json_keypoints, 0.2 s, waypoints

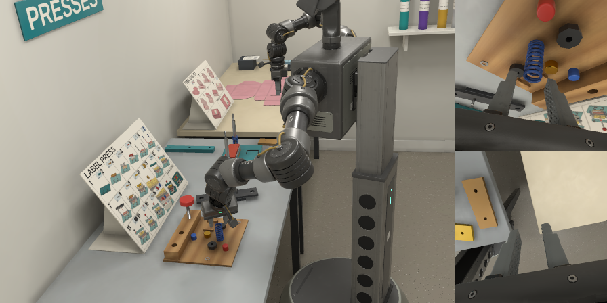R 460 -420 992, 0 0 -100, 27 -96 0, 29. L 271 500 862, 36 -35 -87, 70 71 0, 38. Base. Camera -508 1626 1759, 48 -76 -43, -86 -49 -9
{"right": {"points": [460.3, -420.3, 1112.4, 453.8, -396.9, 992.4, 467.1, -443.5, 992.4]}, "left": {"points": [228.5, 541.6, 966.2, 291.4, 520.7, 862.1, 251.0, 479.6, 861.9]}, "base": [0.0, 0.0, 0.000]}

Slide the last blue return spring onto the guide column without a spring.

{"right": {"points": [460.4, -420.5, 1112.3, 453.9, -397.0, 992.4, 467.2, -443.7, 992.3]}, "left": {"points": [228.6, 541.5, 949.2, 291.7, 520.7, 845.2, 251.3, 479.5, 844.9]}}
